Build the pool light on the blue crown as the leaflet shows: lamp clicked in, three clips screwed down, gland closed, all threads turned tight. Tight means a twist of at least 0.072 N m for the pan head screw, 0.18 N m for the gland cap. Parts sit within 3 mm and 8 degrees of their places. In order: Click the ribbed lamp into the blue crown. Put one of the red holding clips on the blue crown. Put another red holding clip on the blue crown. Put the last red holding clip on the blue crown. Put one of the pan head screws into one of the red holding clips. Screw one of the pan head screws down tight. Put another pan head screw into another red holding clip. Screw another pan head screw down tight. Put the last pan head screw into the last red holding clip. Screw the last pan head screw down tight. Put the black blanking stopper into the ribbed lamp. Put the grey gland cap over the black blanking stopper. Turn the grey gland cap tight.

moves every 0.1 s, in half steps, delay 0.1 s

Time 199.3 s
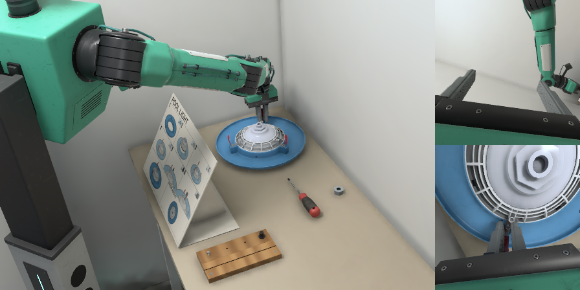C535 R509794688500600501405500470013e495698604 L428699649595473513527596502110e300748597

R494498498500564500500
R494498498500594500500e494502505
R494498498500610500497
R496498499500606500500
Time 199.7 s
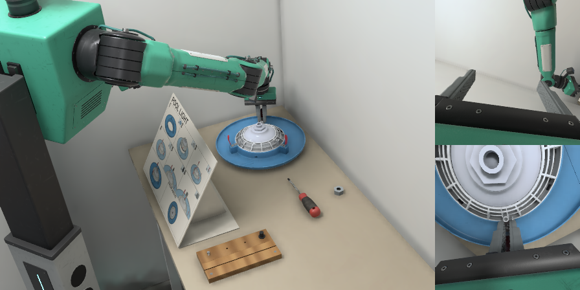C535 R509794688500600501402500522008e495699603 L428699649595473513527596502110e300748597

R496496499500568500500
R497496498500526500500
hold
hold
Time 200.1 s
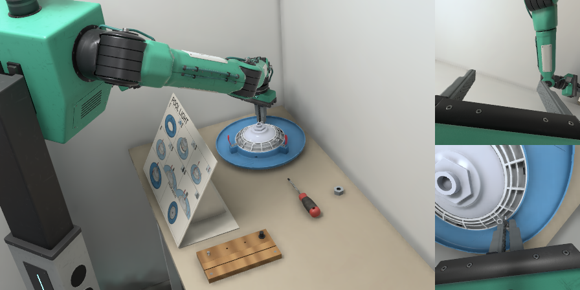C535 R508794688500600500419500559008e494700603 L428699649595473513527596502110e300748597

R498496499500488500505
R498496499500472500500
R500496497500438500500e500492507
R501498498500404500500
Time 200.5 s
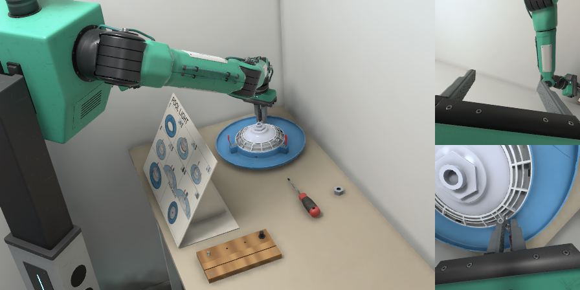C535 R508794688500600500411500546013e494700603 L428699649595473513527596502110e300748597

R501498498500388500500
R498498499500390500500
R498498499500432500500
R498498499500474500500
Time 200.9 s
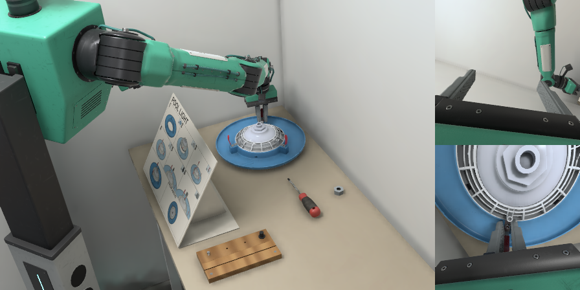C535 R509794688500600501404500473013e495699604 L428699649595473513527596502110e300748597

hold
hold
R498496499500514500495
R497496498500532500500e498496506
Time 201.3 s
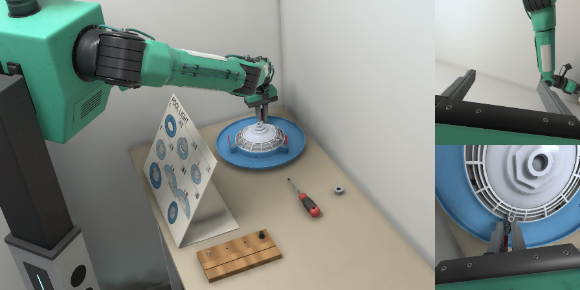C535 R509794688500600500405500469012e495699604 L428699649595473513527596502110e300748597

R495498497500566500500
R494498498500594500500
R494496498500608500497
R494496498500606500500
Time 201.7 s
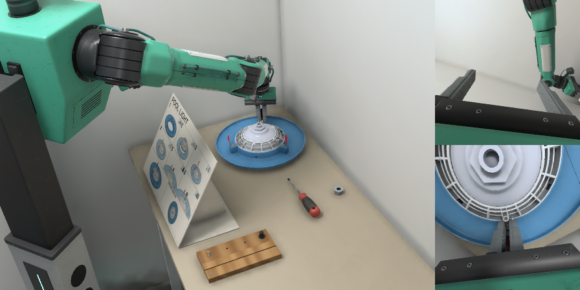C535 R509794688500600500402500522007e495699604 L428699649595473513527596502110e300748597

R496496499500568500500e495500507
R496496499500526500500
hold
hold
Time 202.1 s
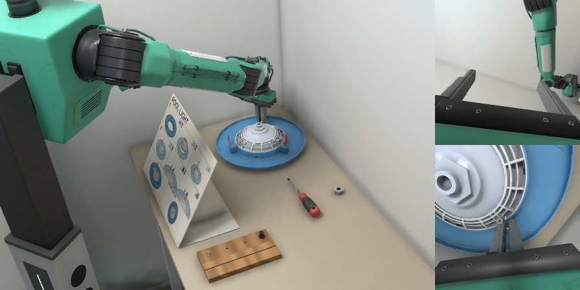C535 R508794688500600500419500559007e494699604 L428699649595473513527596502110e300748597

hold
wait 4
R496496499500490500506
R497496498500472500500
R500498497500438500500
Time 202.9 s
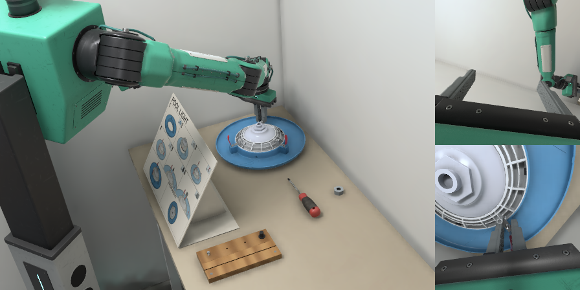C535 R508794688500600500416500554013e494699604 L428699649595473513527596502110e300748597

R502498497500404500500
R501498498500388500500
R501498498501392498500e500492507
R500498497501430498500
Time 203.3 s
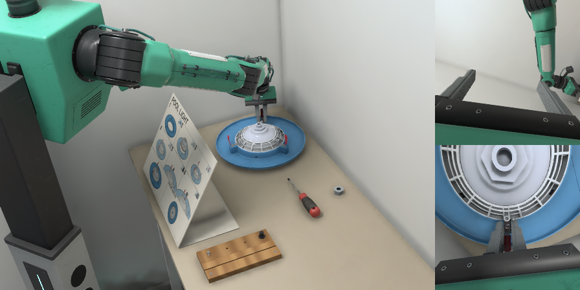C535 R509794688500600500401500489013e494699604 L428699649595473513527596502110e300748597

R500496497500474500500
hold
R498496499500500500500
R498496499500502500494
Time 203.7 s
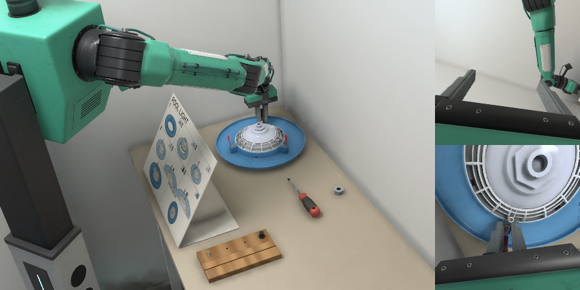C535 R509794688500600500405500468013e495698604 L428699649595473513527596502110e300748597

R498496499500514500500
R496498499500532500500
R494498498500564500500
R494498498500594500500
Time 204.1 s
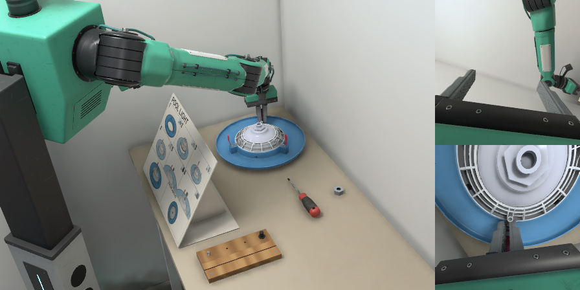C535 R509794688500600500401500484008e495698604 L428699649595473513527596502110e300748597

R493498500500610500500e496504502
R493498500500604500500
R496498499500566500500
R496496499500526500500
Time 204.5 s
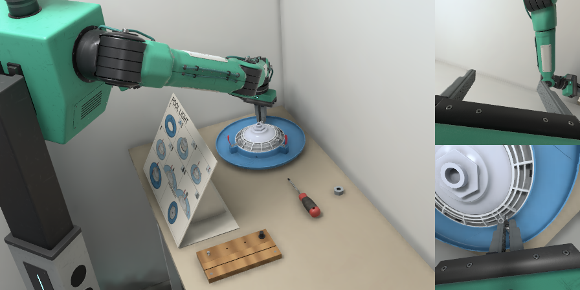C535 R508794688500600500416500554008e495699604 L428699649595473513527596502110e300748597

hold
hold
R498496499500488500505
R498496499500472500500
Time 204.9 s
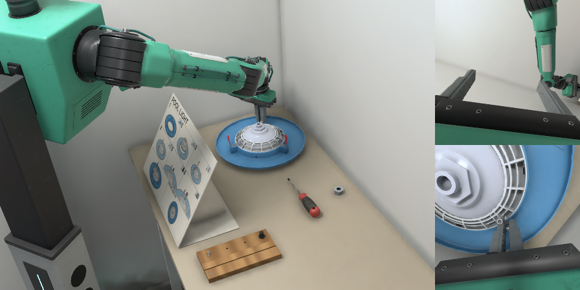C535 R508794688500600500418500558008e495700604 L428699649595473513527596502110e300748597

R500498497500438500500
R501498496500404500500
R502498497500386500500e500490507
R501498498500392500500
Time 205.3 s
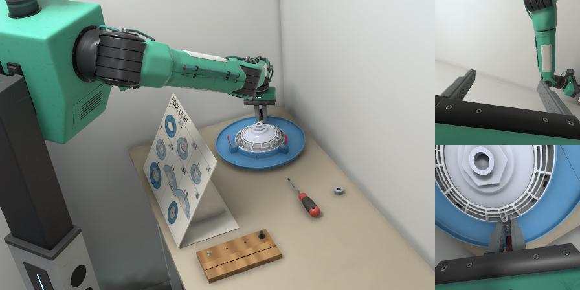C535 R508794688500600500400500510013e495699604 L428699649595473513527596502110e300748597

R500496500500430500500
hold
hold
R497498498501500498500
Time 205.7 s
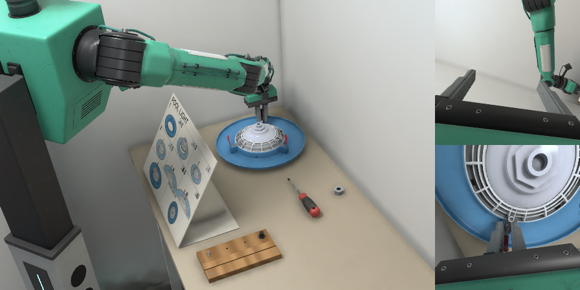C535 R509794688500600500405500469013e495698604 L428699649595473513527596502110e300748597

hold
R498498499500500500500
hold
hold
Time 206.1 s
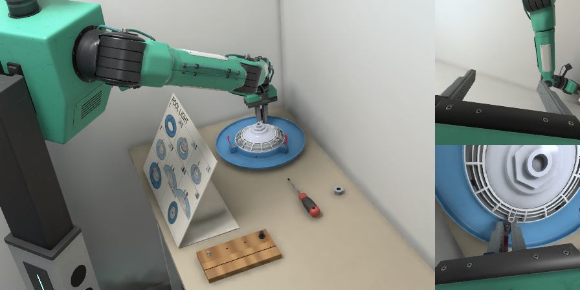C535 R509794688500600500405500468013e495698604 L428699649595473513527596502110e300748597

R497496498500514500495
R497496498500532500500
R495498497500564500500
R495498497500594500500
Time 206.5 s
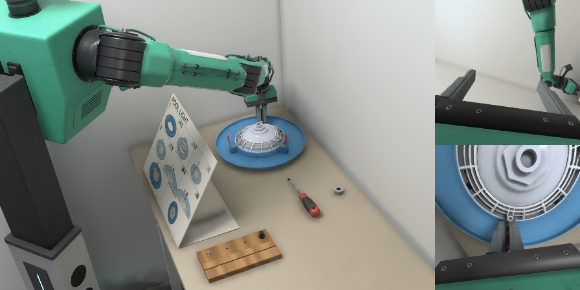C535 R509794688500600500401500484008e495698604 L428699649595473513527596502110e300748597

R494498498500610500497e492504504
R494498498500606500500
R494498498500568500500
hold
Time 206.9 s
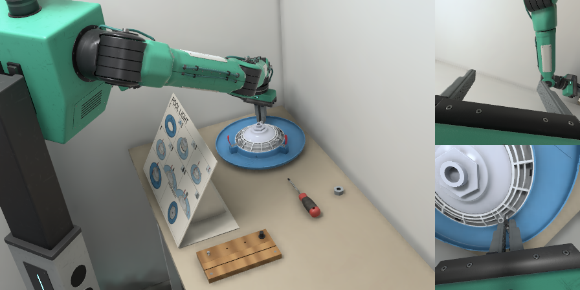C535 R508794688500600500416500554007e494699604 L428699649595473513527596502110e300748597

R497498498500504500500
hold
hold
R497498498500490500506
R500498497500472500500
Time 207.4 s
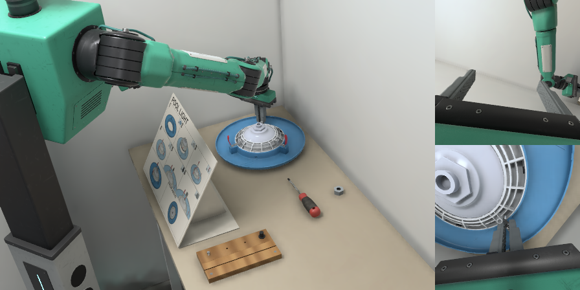C535 R508794688500600500419500558007e494700604 L428699649595473513527596502110e300748597

R500496497500436500500
R501496498500404500500e501490508
R500496497500388500500
R501496498500392500500
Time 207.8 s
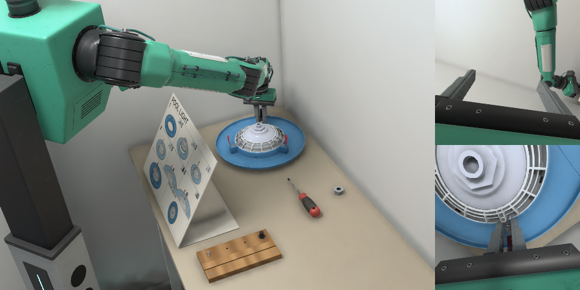C535 R508794688500600500402500519013e495699604 L428699649595473513527596502110e300748597

R498496499500430500500
R498498499
hold
hold
